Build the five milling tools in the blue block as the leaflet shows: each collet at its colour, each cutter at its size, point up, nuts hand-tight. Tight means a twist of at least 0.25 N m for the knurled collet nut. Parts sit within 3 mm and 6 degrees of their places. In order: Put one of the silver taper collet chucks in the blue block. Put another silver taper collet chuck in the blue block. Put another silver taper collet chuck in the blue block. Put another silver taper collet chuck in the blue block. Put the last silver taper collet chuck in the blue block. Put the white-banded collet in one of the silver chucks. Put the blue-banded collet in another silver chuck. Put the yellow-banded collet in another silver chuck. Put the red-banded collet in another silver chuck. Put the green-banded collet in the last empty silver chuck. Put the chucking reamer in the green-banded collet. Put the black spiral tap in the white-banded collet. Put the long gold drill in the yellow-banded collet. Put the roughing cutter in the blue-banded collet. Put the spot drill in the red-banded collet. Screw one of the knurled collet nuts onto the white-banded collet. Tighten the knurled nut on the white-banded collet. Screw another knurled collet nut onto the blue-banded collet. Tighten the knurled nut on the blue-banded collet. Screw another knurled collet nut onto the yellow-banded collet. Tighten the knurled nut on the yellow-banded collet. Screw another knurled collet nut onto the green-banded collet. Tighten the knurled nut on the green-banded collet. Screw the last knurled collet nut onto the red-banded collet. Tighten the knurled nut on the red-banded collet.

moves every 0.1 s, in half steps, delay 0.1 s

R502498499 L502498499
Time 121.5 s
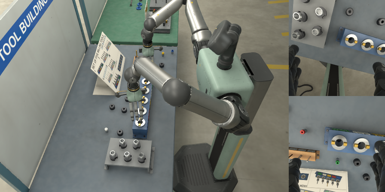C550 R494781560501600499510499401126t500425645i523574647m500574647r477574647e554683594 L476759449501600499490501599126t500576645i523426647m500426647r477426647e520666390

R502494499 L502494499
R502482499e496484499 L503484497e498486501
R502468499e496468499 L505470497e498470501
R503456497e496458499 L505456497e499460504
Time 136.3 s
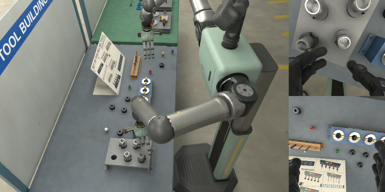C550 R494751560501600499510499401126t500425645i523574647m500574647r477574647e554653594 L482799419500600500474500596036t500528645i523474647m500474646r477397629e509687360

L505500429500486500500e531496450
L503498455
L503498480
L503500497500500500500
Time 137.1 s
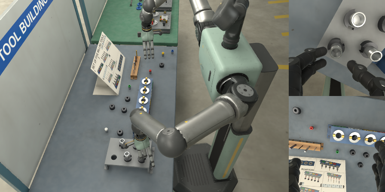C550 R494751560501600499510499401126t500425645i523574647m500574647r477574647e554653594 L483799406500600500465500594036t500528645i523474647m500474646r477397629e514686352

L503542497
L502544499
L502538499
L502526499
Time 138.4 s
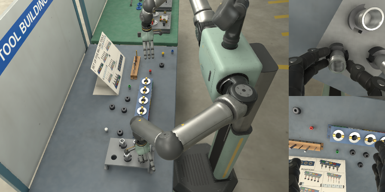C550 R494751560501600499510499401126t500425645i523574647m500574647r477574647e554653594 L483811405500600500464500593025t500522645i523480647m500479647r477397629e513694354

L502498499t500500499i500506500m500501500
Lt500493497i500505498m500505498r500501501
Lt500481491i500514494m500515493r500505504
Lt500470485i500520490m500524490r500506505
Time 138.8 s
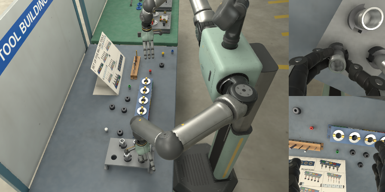C550 R494751560501600499510499401126t500425645i523574647m500574647r477574647e554653594 L483811405500600500464500593020t500519645i523487646m500482647r477398630e513694354

Lt500476489i500515493m500519492r500506505
L502492499m500519492r500506505
L502470499r500506505
L500442500t500476489i500516493m500521492r500507505
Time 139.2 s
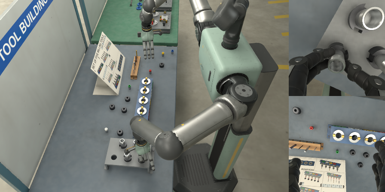C550 R494751560501600499510499401126t500425645i523574647m500574647r477574647e554653594 L483811405500600500464500593018t500518645i523488646m500482646r477405635e513694354

L502412500t500473486i500518491m500523490r500507504
L505396497500494500500t500470484i500521490m500526488r500505503e515438487
L512406484500462500500t500469483i500522489m500527487r500506503e524448477
L520432470500428500500r500507504e530474468
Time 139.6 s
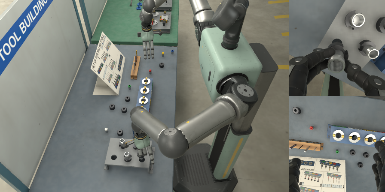C550 R494751560501600499510499401126t500425645i523574647m500574647r477574647e554653594 L483792405500600500459500591017t500517644i523488646m500482647r477412640e515684351

L526458461500410498500t500470483e534492463
L525470457500404500500r500505503e537498459
L525476457500402500500e536502463
L524478461500402500500e535502465
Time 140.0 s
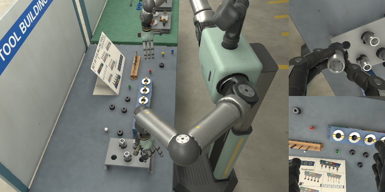C550 R494751560501600499510499401126t500425645i523574647m500574647r477574647e554653594 L488784397500600500411500546017t500517644i523488646m500482646r477419644e523681342

L523480462500402500500e535504467
L523480464500402500500e534504471
L525480463500400498500e536504470
L525480463502400500500e537494476
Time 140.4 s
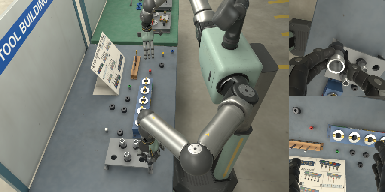C550 R494751560501600499510499401126t500425645i523574647m500574647r477574647e554653594 L493781389500600500404500473017t500517644i523488646m500482646r477420645e532682335

L526480461500402500500e536484478
L526478459500400500500e541486477
L527476455500402498500e545496474
L530476454500408498500e550504471
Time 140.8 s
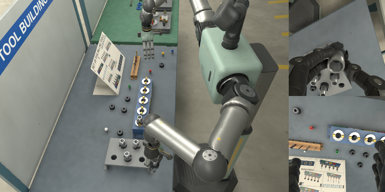C550 R494751560501600499510499401126t500425645i523574647m500574647r477574647e554653594 L499776379500600500454500411017t500517644i523488646m500482646r477420645e544680327

L530476452500430500500e552508473
L526480459500460500500e544506480
L516484475500480500500e528500488
L508492492
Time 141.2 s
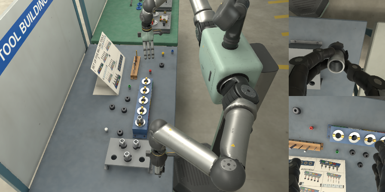C550 R494751560501600499510499401126t500425645i523574647m500574647r477574647e554653594 L504773370500600500490500401017t500517644i523488646m500482647r477420645e554681322

hold
hold
Lm500528486
hold
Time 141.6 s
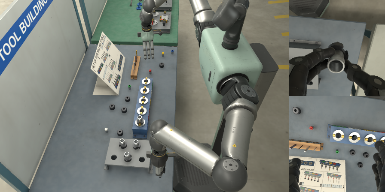C550 R494751560501600499510499401126t500425645i523574647m500574647r477574647e554653594 L504773370500600500490500401017t500517644i523488646m500482646r477420645e554681322

hold
hold
hold
hold
B500499497
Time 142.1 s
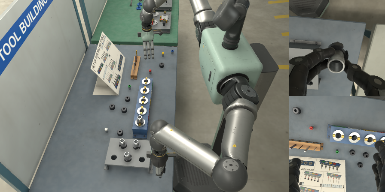C550 R494751560501600499510499401126t500425645i523574647m500574647r477574647e554653594 L504773370500600500490500401017t500517644i523488646m500482646r477420645e554681322

B499496489
L503494503 B499492477
B498488465
B497484455
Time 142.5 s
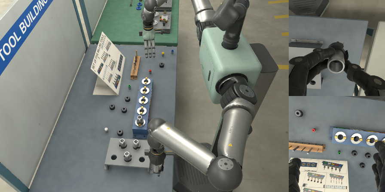C550 R497751564501600500507500400126t500425645i523574647m500574647r477574647e559653597 L501773375500600500486500401017t500517644i523488646m500482646r477420645e549681325

B496480445
Li500521490 B496477437
B495475430
B495474426
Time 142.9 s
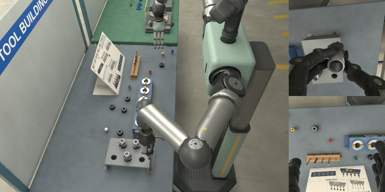C550 R516751588501600499490499400126t500425645i523574647m500574647r477574647e582653610 L489773400500600500470500405017t500517644i523488646m500482646r477420645e529681343

L504496499 B494473423
B494473423
B494473424
B495475428
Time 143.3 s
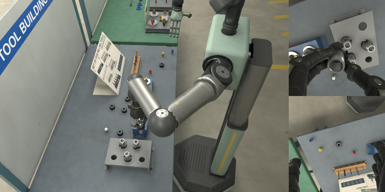C550 R548751615501600499468499405126t500425645i523574647m500574647r477574647e618653621 L479773438500600500449500414017t500517644i523488646m500482646r477420645e505681373

B495476432
B496479439
B497482448
B498485458
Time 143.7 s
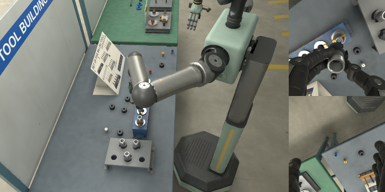C550 R582751632500600499449499414126t500425645i523574647m500574647r477574647e651653624 L478773474500600500433500426017t500517644i523488646m500482646r477420645e490681404

B498489470
B499493481
hold
hold
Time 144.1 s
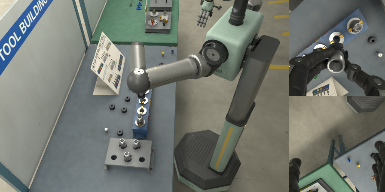C550 R600751638500600499441499419126t500425645i523574647m500574647r477574647e668653623 L481773491500600500426500433017t500517644i523488646m500482646r477420645e485681421

L499502496 B500500500
L502524492500498500500
L504546491
L506556491500498500500t500471484m500529485
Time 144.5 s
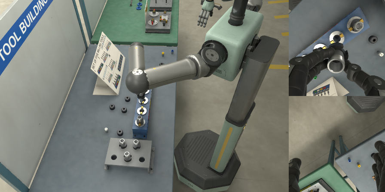C550 R599751637500600499441499419126t500425645i523574647m500574647r477574647e668653623 L480777490500600500426500433017t500517644i523488646m500482646r477420645e485684421

L503548495502496500500
L501528496
L501506496500500500500
hold
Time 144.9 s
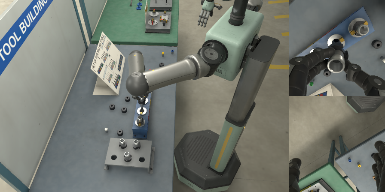C550 R600751638500600499441499419126t500425645i523574647m500574647r477574647e668653623 L480786489500600500427500431017t500517644i523488646m500482646r477420645e484687421

hold
hold
hold
L502496500
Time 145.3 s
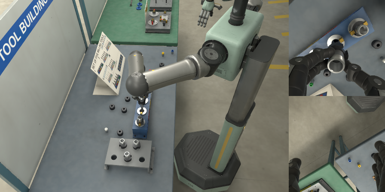C550 R600751638500600499441499419126t500425645i523574647m500574647r477574647e668653623 L480786489500600500427500431017t500517644i523488646m500482646r477420645e484687421

hold
L502494500
hold
hold
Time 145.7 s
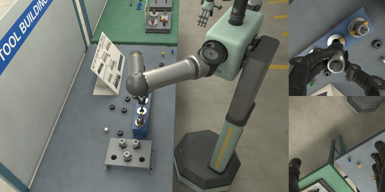C550 R600751638500600499441499419126t500425645i523574647m500574647r477574647e668653623 L480786489500600500427500431017t500517644i523488646m500482646r477420645e484687421

L502496499
L499510504500498498500
L491532510501494494500
L489554512501492494500e486514532
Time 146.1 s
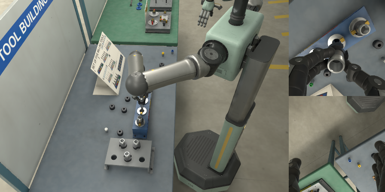C550 R600751638500600499441499419126t500425645i523574647m500574647r477574647e668653623 L480789490502600500429502430017t500517644i523488646m500482646r477420645e483688423

L492568506501494496500
L498568501500498498500
L502560499
L505540497
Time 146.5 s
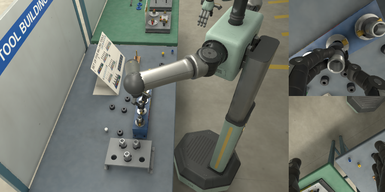C550 R599751638500600499441499419126t500425645i523574647m500574647r477574647e668653623 L478803491504600500430503428017t500517644i523488646m500482646r477420645e481692428

L503514497
L502498499
hold
hold
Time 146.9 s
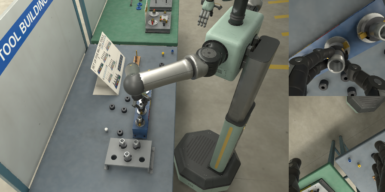C550 R600751638500600499441499419126t500425645i523574647m500574647r477574647e668653623 L479807491504600501430503428017t500517644i523488646m500482646r477420645e480694429

hold
L502498499
L502500499
L502504499
L502506499
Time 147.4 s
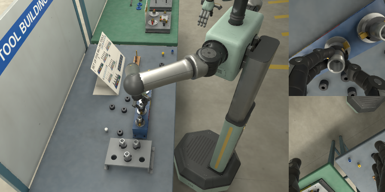C550 R600751638500600499441499419126t500425645i523574647m500574647r477574647e668653623 L479808491504600501430503428017t500517644i523488646m500482646r477420645e480695429

L502508499
L502496499
hold
hold
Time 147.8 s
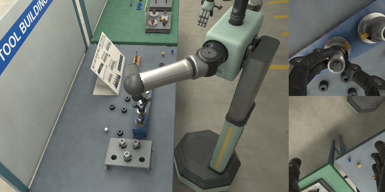C550 R600751638500600499441499419126t500425645i523574647m500574647r477574647e668653623 L479808491504600501430503428017t500517644i523488646m500482646r477420645e480695429

hold
hold
hold
hold
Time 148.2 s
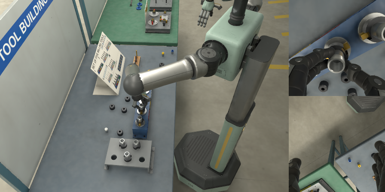C550 R600751638500600499441499419126t500425645i523574647m500574647r477574647e668653623 L479809491504600501430503428017t500517644i523488646m500482646r477420645e480695429

L500490498
L501486496
hold
L502498499
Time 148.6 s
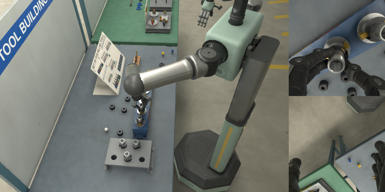C550 R600751638500600499441499419126t500425645i523574647m500574647r477574647e668653623 L479808491504600501430503428017t500517644i523488646m500482646r477420645e481695429

L502502499
L502502499
L502504499
L500506498
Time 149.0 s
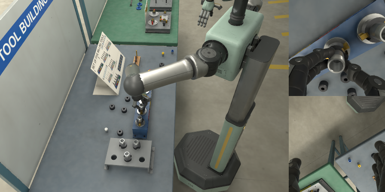C550 R600751638500600499441499419126t500425645i523574647m500574647r477574647e668653623 L479808491504600501430503428017t500517644i523488646m500482646r477420645e480695429

L502496499i500520491m500530485
L501494496
L500496498
hold
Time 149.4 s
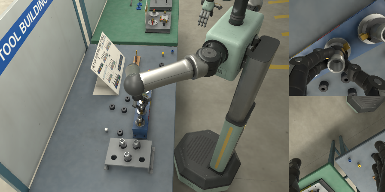C550 R600751638500600499441499419126t500425645i523574647m500574647r477574647e668653623 L479809491504600501430503428017t500516644i523488646m500482646r477420645e480695429

hold
hold
hold
L500492500
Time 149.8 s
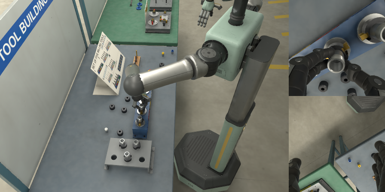C550 R600751638500600499441499419126t500425645i523574647m500574647r477574647e668653623 L479809491504600501430503428017t500516644i523488646m500482646r477420645e480695429

L500488500
L502490500
L502496500
L502500500
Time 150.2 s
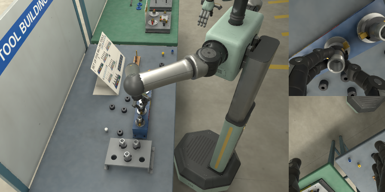C550 R600751638500600499441499419126t500425645i523574647m500574647r477574647e668653623 L479808491504600501430503428017t500516644i523487646m500482646r477420645e481695429

L502502499
L502504499
L502506499
L502496499
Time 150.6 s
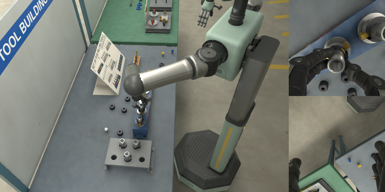C550 R600751638500600499441499419126t500425645i523574647m500574647r477574647e668653623 L479809491504600501430503428017t500516644i523488646m500482646r477420645e480696429

hold
hold
hold
hold
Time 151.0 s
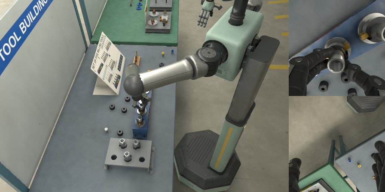C550 R600751638500600499441499419126t500425645i523574647m500574647r477574647e667653623 L479809491504600501430503428017t500516644i523488646m500482646r477420645e480696429

hold
L502492499
L500490498
L501486496
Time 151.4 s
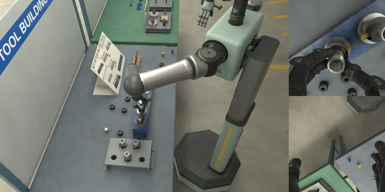C550 R600751638500600499441499419126t500425645i523574647m500574647r477574647e668653623 L479809491504600501430503428017t500516644i523488646m500482646r477420645e480696429

hold
L503496497t500472485i500521490m500530484
L502502499
L502502499
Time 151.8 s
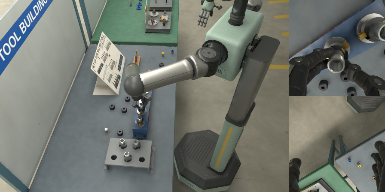C550 R600751638500600499441499419126t500425645i523574647m500574647r477574647e668653623 L479808491504600501430503428017t500516644i523488646m500482646r477420645e481695428

L502504499
L500506498
L502496499
L503494497
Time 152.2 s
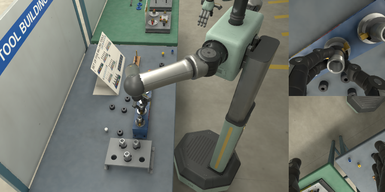C550 R600751638500600499441499419126t500425645i523574647m500574647r477574647e668653623 L479809491504600501430503428017t500516644i523488646m500482646r477420645e480696429

L500496498
hold
hold
hold
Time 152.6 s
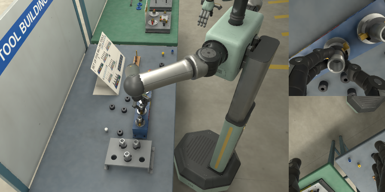C550 R600751638500600499441499419126t500425645i523574647m500574647r477574647e668653623 L479809491504600501430503428017t500516644i523488646m500482646r477420645e481696429

L502472499
L502448499
L502426499
L503418497
